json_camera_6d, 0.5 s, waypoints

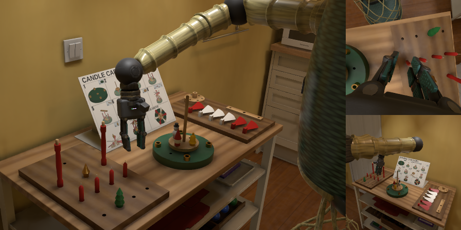R -126 91 1249, 5 98 18, -92 11 -38, 35. Base. Camera 752, 6 -91 -41
{"arm": {"position": [-0.126, 0.091, 1.249], "rotation": [0.393, 0.151, -0.907, -0.918, 0.114, -0.379], "gripper": 0.035}, "base": [0.000, 0.000, 0.000]}

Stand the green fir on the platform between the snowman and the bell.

{"arm": {"position": [-0.150, 0.181, 1.113], "rotation": [0.151, 0.166, -0.975, -0.988, 0.008, -0.152], "gripper": 0.035}, "base": [0.000, 0.000, 0.000]}
